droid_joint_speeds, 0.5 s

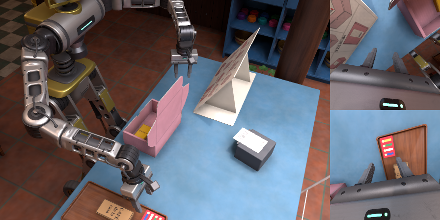R joints 71 53 -79 61 80 -68 11, 564 -433 89, 22 -1 -98, -4 -100 0, 62. L joints 87 37 -91 94 88 -87 -5, 470 152 162, 0 0 -100, -89 -46 0, 46. Torso joints 426. Base. Camera 825 -891 1023, -28 66 -70, 92 40 1

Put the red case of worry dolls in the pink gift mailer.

[0.01, -0.18, 0.04, -0.40, 0.04, 0.04, -0.25, 0.44, 0.00, 0.00, 0.00, 0.00, 0.00, 0.00, 0.00, 0.58, 0.000, 0.000, 0.000, 0.000]
